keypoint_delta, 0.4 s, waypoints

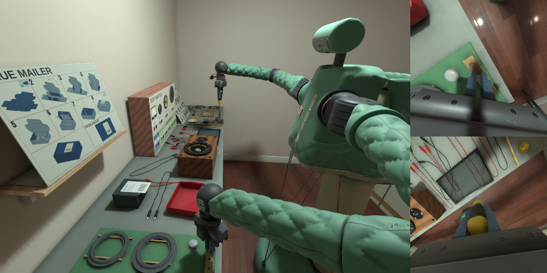R 116 305 1482, 0 100 -1, 46 1 89, 29. L 22 602 451, 0 100 0, 64 0 -77, 10. Base. Camera 1443, 0 40 92, 100 -1 0

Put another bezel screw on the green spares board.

R500500500505500509496500492 L501497500507499490491499510
